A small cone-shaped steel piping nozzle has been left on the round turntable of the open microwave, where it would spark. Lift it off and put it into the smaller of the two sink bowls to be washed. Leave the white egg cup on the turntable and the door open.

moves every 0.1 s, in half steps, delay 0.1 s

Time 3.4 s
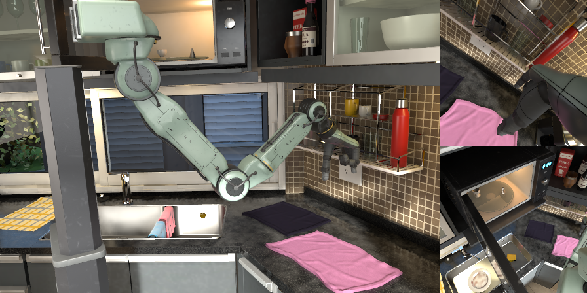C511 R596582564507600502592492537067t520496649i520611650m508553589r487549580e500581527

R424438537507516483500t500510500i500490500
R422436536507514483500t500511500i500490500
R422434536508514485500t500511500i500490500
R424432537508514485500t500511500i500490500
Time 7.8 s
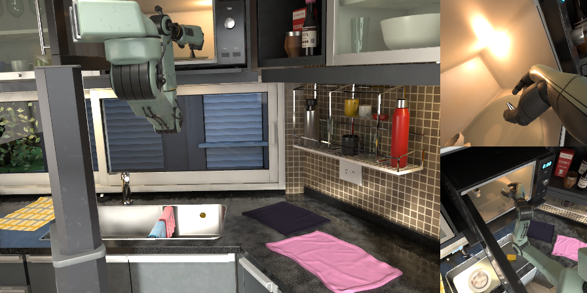C511 R470467661486538592597487520028t519524649i520589650m508553589r487549580e449539601

R508522527479492497500t500503500i500498500
R510526533476492497500t501507499i501495499m500500497r500500497
R508522530480494496500t500503500i500498500m500500501r500499500
R504516523485496498500t500503500i500497500m500500501r500500501
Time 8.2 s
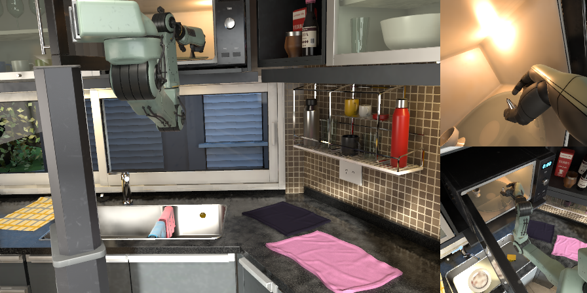C511 R471472667483550585596488526022t520528648i520585649m508553588r487549578e452536602

R502512514487496498500
R501506507i500497500
R501502502497498500500t500502500m500500499r500500499
Rt500499500i499500500m499500500r500499500
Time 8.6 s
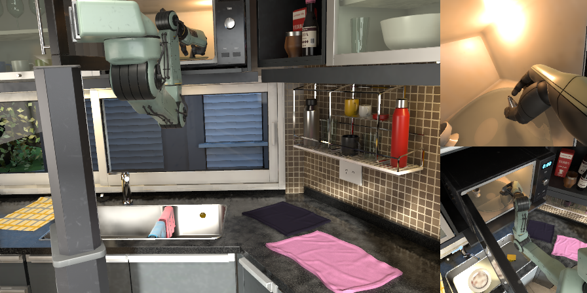C511 R471474670482557580595489530019t520530648i520584650m508552589r487549580e453534603

R502500499500500500500t500502500i500498500r500499500
Rt500504500i500496500m500500501r500500501
Rt500504500
Rt499504500i500496500
